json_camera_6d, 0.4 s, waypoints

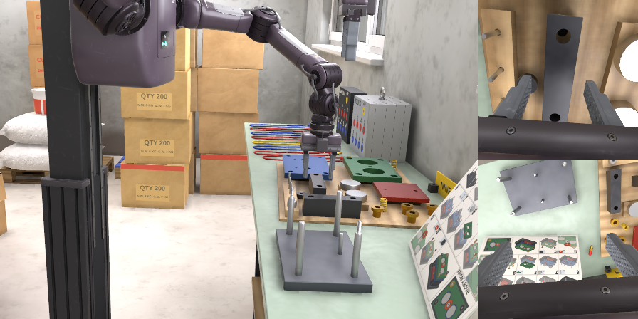R 225 -220 1054, -4 97 25, 13 -25 96, 110. L 230 43 1490, -4 97 26, 100 5 -5, 62. Base. Camera 491, 3 -97 -26
{"right": {"position": [0.225, -0.220, 1.054], "rotation": [-0.991, -0.067, 0.115, 0.129, -0.248, 0.960], "gripper": 0.110}, "left": {"position": [0.230, 0.043, 1.490], "rotation": [0.057, -0.254, 0.966, 0.998, 0.052, -0.045], "gripper": 0.062}, "base": [0.000, 0.000, 0.000]}

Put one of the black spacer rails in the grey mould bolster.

{"right": {"position": [0.225, -0.220, 1.054], "rotation": [-0.991, -0.067, 0.116, 0.129, -0.249, 0.960], "gripper": 0.110}, "left": {"position": [0.229, 0.066, 1.496], "rotation": [0.057, -0.253, 0.966, 0.998, 0.047, -0.046], "gripper": 0.062}, "base": [0.000, 0.000, 0.000]}
